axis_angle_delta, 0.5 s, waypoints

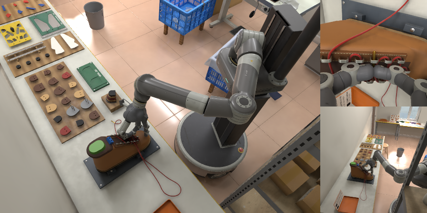R 697 256 139, 37 38 -84, -72 -46 -53, 0, tips 0 -11 158, 30 105 171, 0 8 160, -30 104 171. Base. Camera 701 771 1128, -16 -55 -82, -98 21 5

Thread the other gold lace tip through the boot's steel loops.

position: 0.2 -0.4 -0.1; rotation: -0.82 -0.51 -0.24 6.6; thumb: 0.0 0.3 -0.1; index: 0.0 0.3 -0.2; middle: 0.0 -0.4 -0.2; ring: 0.0 0.3 -0.1
base: 0.0 0.0 0.0
